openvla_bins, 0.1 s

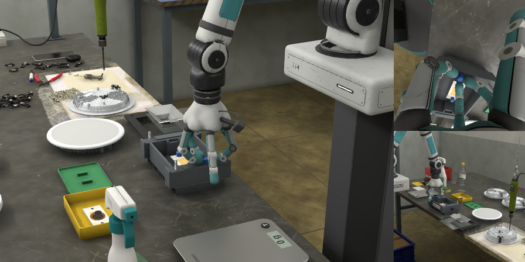R 22 70 1492, 0 92 40, -98 -8 17, 19, tips 0 -17 132, 113 -37 129, 10 14 132, -11 14 132, -113 -36 129. Camera 716, 0 -92 -39

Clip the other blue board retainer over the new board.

128 128 128 128 128 128 25 128 130 128 128 128 128 126 126 128 130 126 128 128 128 128
